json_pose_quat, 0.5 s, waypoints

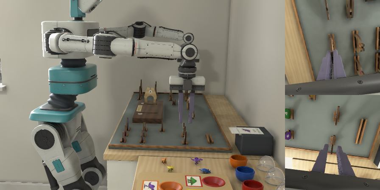R 603 -360 107, 0 -1 -100, 100 7 0, 24. L 599 425 124, 0 0 -100, -100 -7 0, 5. Base. Camera 613 -1636 466, -13 97 -20, 99 14 1
{"right": {"position": [0.603, -0.360, 0.107], "rotation": [0.002, 0.682, 0.732, -0.002], "gripper": 0.024}, "left": {"position": [0.599, 0.425, 0.124], "rotation": [0.001, -0.732, 0.682, 0.000], "gripper": 0.005}, "base": [0.000, 0.000, 0.000]}

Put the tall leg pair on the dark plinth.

{"right": {"position": [0.603, -0.359, 0.093]}, "left": {"position": [0.590, 0.371, 0.173], "rotation": [-0.012, -0.793, 0.609, 0.001], "gripper": 0.000}}
